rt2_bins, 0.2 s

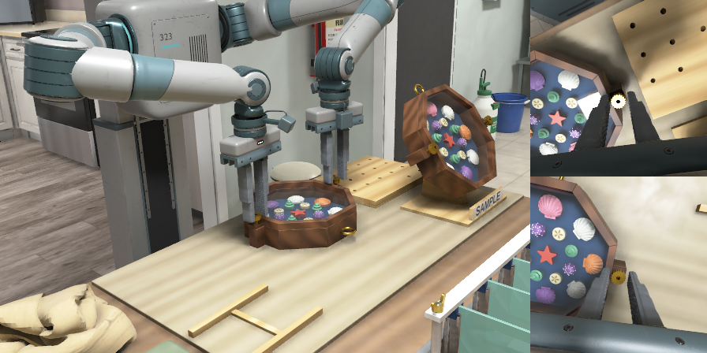R 554 -192 84, 0 0 -100, 6 -100 0, 30. L 552 73 84, 0 0 -100, 25 97 0, 29. Base. Camera 1359 -962 566, -66 66 -34, 72 69 -5

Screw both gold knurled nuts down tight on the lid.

0 128 128 128 128 128 128 236 128 128 128 128 129 129 234 128 128 128
